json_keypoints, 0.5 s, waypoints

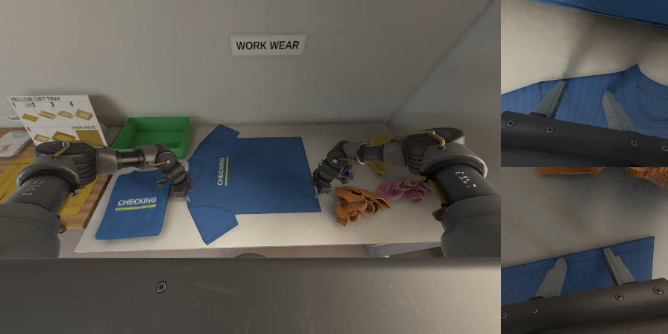R 497 -327 20, 0 0 -100, -100 -2 0, 59. L 481 308 20, 0 0 -100, 100 2 0, 60. Base. Head 0 56. Camera 121 0 786, 56 0 -83, 0 -100 0
{"right": {"points": [496.8, -327.4, 139.5, 536.5, -326.4, 19.5, 457.0, -328.2, 19.6]}, "left": {"points": [480.5, 307.7, 139.5, 520.7, 308.8, 19.6, 440.6, 306.8, 19.5]}, "base": [0.0, 0.0, 0.000], "head": [-0.001, 0.977]}

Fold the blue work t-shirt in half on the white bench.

{"right": {"points": [497.1, -326.3, 134.3, 536.7, -325.3, 14.3, 457.3, -327.1, 14.3]}, "left": {"points": [480.8, 307.6, 133.7, 521.0, 308.6, 13.8, 440.9, 306.6, 13.7]}, "base": [0.0, 0.0, -0.001], "head": [0.009, 0.973]}
